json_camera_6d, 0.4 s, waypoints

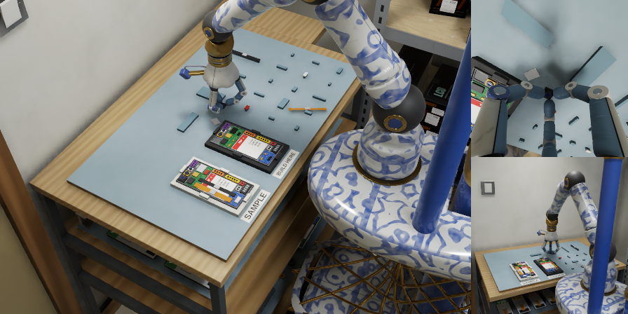R -33 -138 1586, 3 67 74, 43 -68 59, 15, tips 0 -17 132, 13 8 133, -13 7 133. Base. Camera 1120, -3 -67 -74
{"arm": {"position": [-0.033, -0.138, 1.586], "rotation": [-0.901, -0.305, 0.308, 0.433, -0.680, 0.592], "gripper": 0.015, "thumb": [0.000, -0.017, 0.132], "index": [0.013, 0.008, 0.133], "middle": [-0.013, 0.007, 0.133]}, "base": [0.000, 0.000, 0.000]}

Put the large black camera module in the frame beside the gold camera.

{"arm": {"position": [-0.046, -0.067, 1.524], "rotation": [-0.858, -0.363, 0.362, 0.512, -0.646, 0.566], "gripper": 0.000, "thumb": [0.000, -0.016, 0.132], "index": [0.012, 0.007, 0.132], "middle": [-0.012, 0.007, 0.132]}, "base": [0.000, 0.000, 0.000]}
